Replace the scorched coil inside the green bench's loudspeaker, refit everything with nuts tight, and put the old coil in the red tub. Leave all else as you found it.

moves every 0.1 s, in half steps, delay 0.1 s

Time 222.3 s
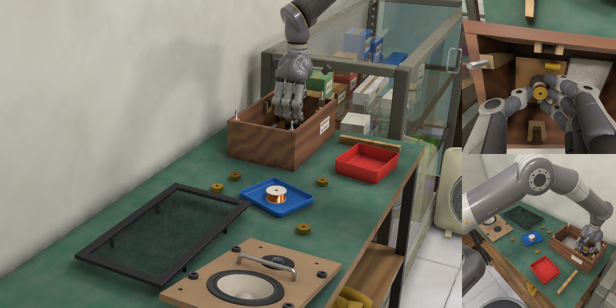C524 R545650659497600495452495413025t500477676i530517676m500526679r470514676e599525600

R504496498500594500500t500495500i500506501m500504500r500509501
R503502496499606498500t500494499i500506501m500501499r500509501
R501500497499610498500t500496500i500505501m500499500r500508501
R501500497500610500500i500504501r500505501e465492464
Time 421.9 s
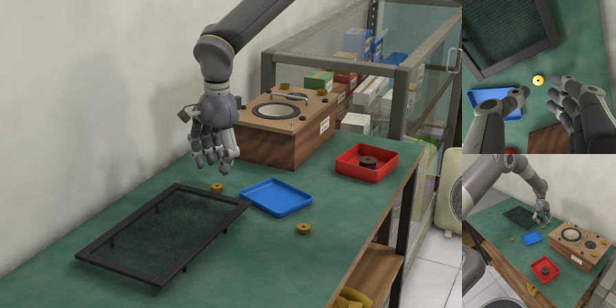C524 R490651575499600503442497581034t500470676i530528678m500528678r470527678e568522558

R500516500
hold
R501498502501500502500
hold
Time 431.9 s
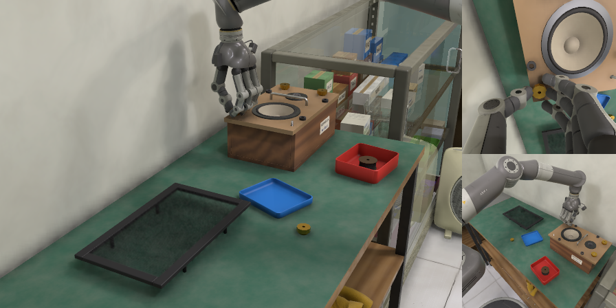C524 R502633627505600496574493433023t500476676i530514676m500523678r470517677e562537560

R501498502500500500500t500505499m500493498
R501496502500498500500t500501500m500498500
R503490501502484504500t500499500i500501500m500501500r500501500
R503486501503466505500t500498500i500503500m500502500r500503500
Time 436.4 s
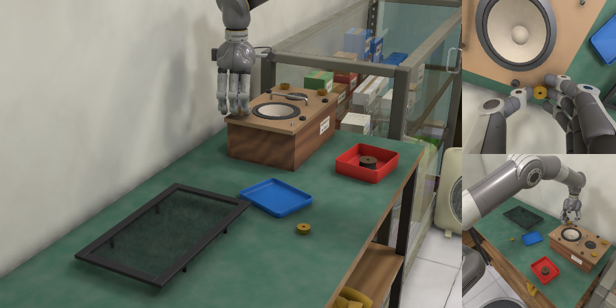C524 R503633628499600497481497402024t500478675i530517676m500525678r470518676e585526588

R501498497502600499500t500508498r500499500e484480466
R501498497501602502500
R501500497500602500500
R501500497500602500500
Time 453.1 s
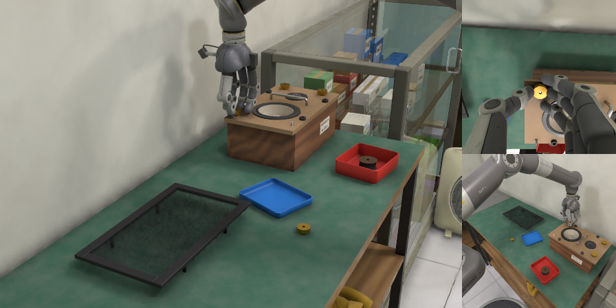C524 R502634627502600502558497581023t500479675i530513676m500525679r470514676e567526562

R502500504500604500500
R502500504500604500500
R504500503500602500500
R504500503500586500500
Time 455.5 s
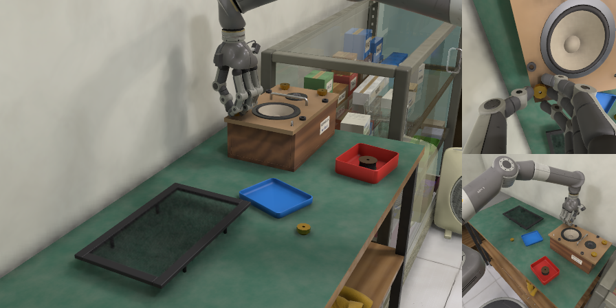C524 R502633628502600498572497431025t500478675i530513676m500526679r470514676e561537555

Rt500496500i500505500m500504500r500505500
Rt500494500i500511501r500509501
Rt500494500i500510501m500500499r500509501
Rt500497500i500508501r500507501
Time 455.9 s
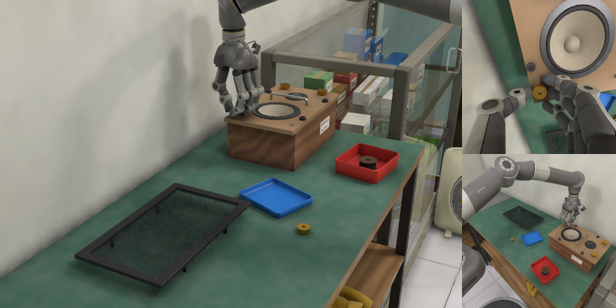C524 R503634628502600498572497431032t500474676i530518676m500529679r470519676e561538555

Ri500505501r500504501
Rm500499500r500502501
Rr500502501
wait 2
R502472499500494500500
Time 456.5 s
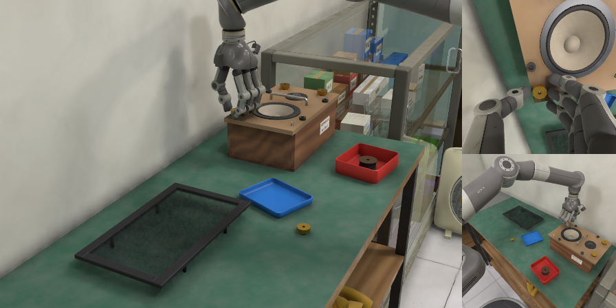C524 R502634628502600498572497431034t500470676i530527677m500528678r470527678e560538555

R503444494500482500500
R509432470500452500500
R518442445499424498500
R525464420499412498500
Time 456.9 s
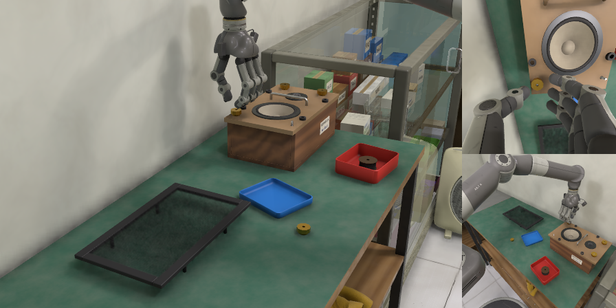C524 R503624625502600498583497445034t500470676i530527678m500528678r470527678e562530552

R533490405499412498500
R535510397499418498500
R533520398500426500500
R533528401500430500500
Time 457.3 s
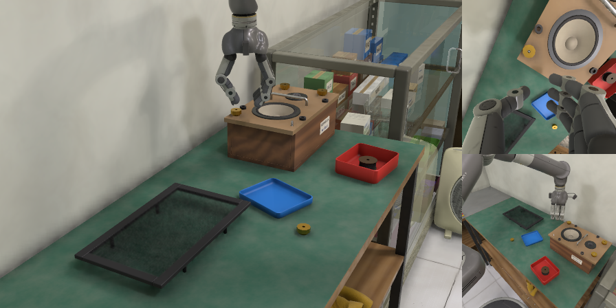C524 R510621605503600500600497507034t500470676i530527678m500528678r470527678e568512538

R534530402501434497500
R535532404501436497500
R532534403499438498500
R533534405499438498500
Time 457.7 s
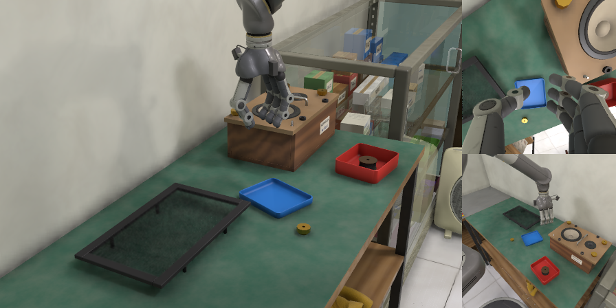C524 R517627584502600502583497556034t500470676i530527678m500528678r470527678e575501528

R533534405499438498500
R532534403500438500500
R533536405500438500500
R534538407499436498500
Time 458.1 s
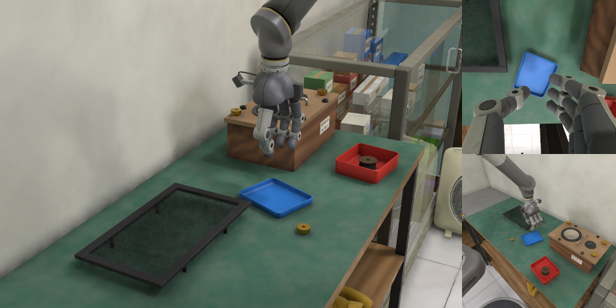C524 R524635563501600503547496588034t500470676i530527678m500528678r470527678e581495522

R532538408499436498500
R531542406498434501500
R530546409498434501500
R528546421500438500500
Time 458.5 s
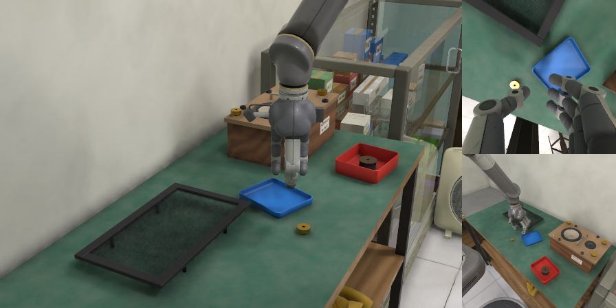C524 R531644542500600504499496600034t500470676i530527678m500528678r470527678e583493518

R524548435499442498500
R515542456499456498500
R506532478498472501500
R504518491498486501500
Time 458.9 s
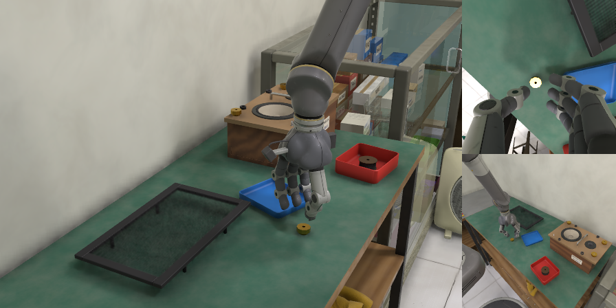C524 R536654527499600504457496590034t500470676i530527678m500528678r470527678e580496515

hold
R500498500500500500500
hold
R499500503
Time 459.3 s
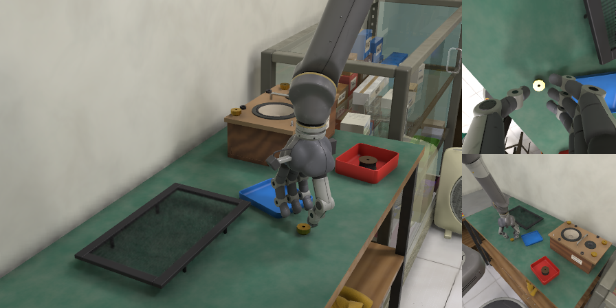C524 R537656526498600503451496587034t500470676i530527678m500528678r470527678e579498516

hold
hold
hold
R500520500500494500500
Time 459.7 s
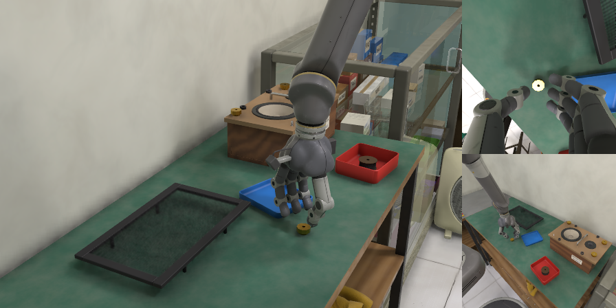C524 R537656526498600503452497587034t500470676i530527678m500528678r470527678e579498516

R499540503500488500500
R499542503500490500500
R500528500
R502512499
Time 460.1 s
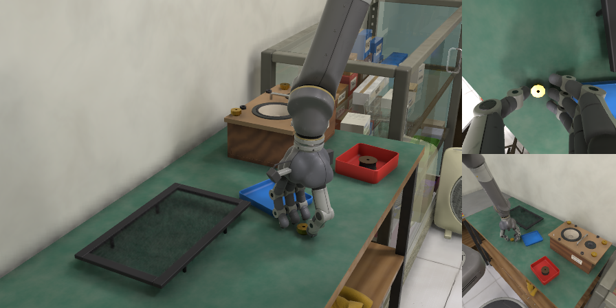C524 R536664527498600503446497584034t500470676i530527678m500528678r470527678e575502518

R503504501
hold
hold
R500502500t500507501i500493501m500492500r500495500
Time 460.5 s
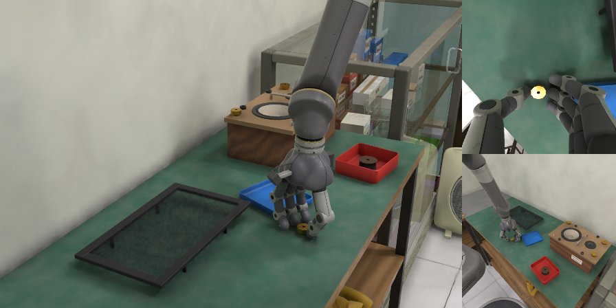C524 R537664527498600503446497584034t500471675i530527678m500528678r470527678e574503518

Rt500510501i500490501m500490500
Rt500506500i500496500m500495500r500495500
Rt500501500i500495500m500500499r500495500
Rm500500499r500495500
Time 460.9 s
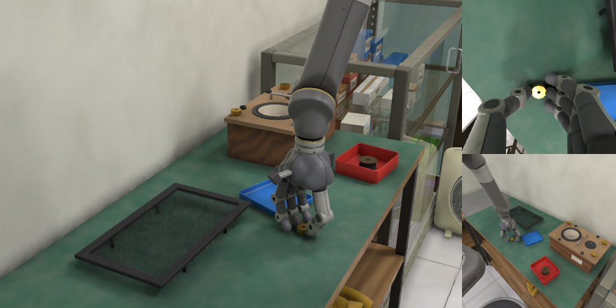C524 R537664526498600503446497584025t500475677i530520678m500523679r470523678e574503518

Rt500504499i500499500m500497499r500500499
Rt500507498i500498499m500495499r500500499
Rt500511497i500497499m500493499r500499499
R501494502i500497498
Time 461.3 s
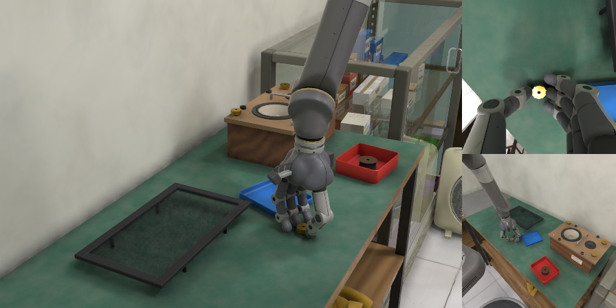C524 R537664526498600502446497584024t500475676i530518678m500523678r470520677e574503518

R501478502i500498499m500493498
R500470500i500498499m500490497r500498499
R500472500m500489497r500498500
R500482500
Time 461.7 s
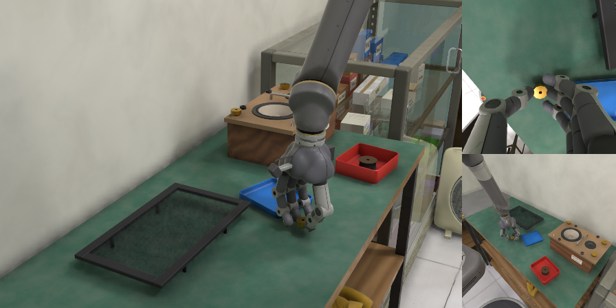C524 R537660527498600503446497584023t500478676i530515677m500525679r470518677e576500518

hold
hold
hold
R501484531500474500500
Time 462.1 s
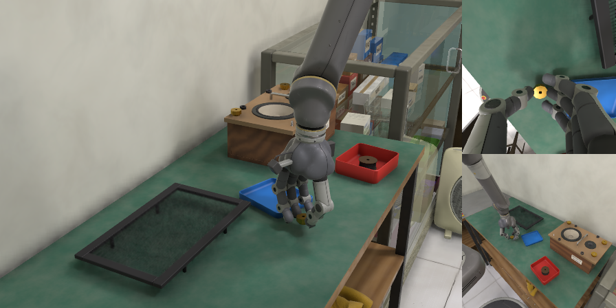C524 R537658527498600503446496584023t500478676i530515676m500525679r470517677e578499517

R500466564500448500500
R502456588500434500500
R504452591500428500500
R502450592500426500500
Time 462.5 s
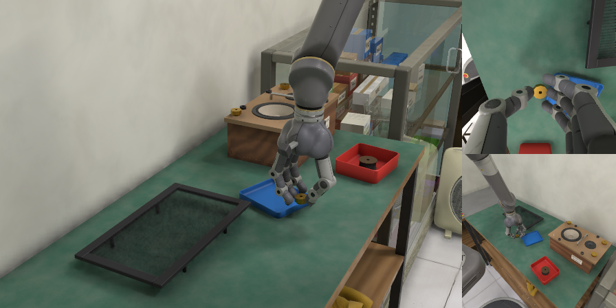C524 R537651541497600502418496557023t500478676i530515676m500525679r470517677e581494529

R503452594501426502500
R504452596500426500500
R503452594500426500500
R500452593498426501500m500488496
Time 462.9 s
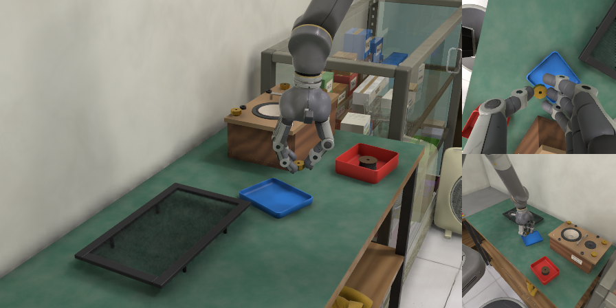C524 R538640561495600500400495504023t500478676i530515676m500525679r470517677e592488548

R501452595498424501500
R501452595500426500500
R501454590500426500500
R502458588498426501500
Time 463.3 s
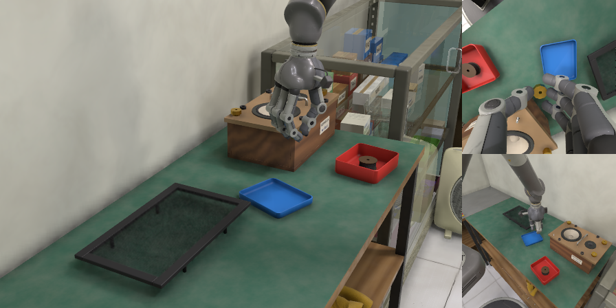C524 R538629582495600497414495449023t500478676i530515676m500524679r470517677e603487564

R502462588498426501500
R503468585500426500500
R501476577500426500500
R499490557498438501500
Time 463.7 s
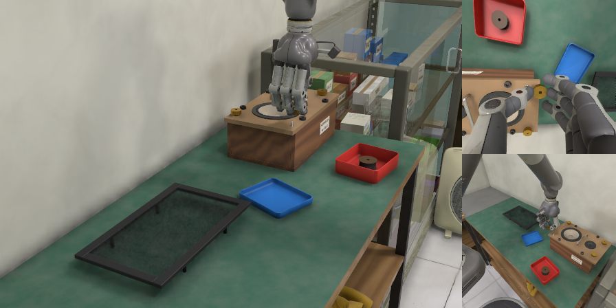C524 R538621601497600494455494411023t500478676i530515676m500524679r470517677e611489576

R501504536498456501500
R501508515500476500500
hold
hold
